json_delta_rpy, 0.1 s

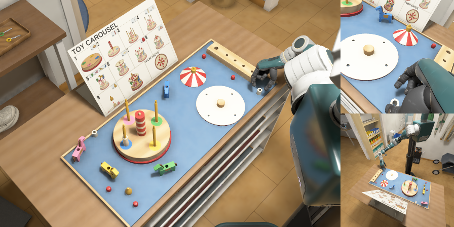R 11 -538 66, 16 34 -93, 89 -45 -2, 20, tips 15 23 125, 15 71 125, 7 44 74, -10 40 66, -21 39 59. Base. Camera 392 365 1193, -1 -56 -83, -100 2 1

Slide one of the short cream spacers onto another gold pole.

{"arm": {"position": {"x": -1.3, "y": -0.5, "z": -0.7}, "rotation": {"roll": 0.3, "pitch": -0.4, "yaw": -0.3}, "grip": 0.21}}
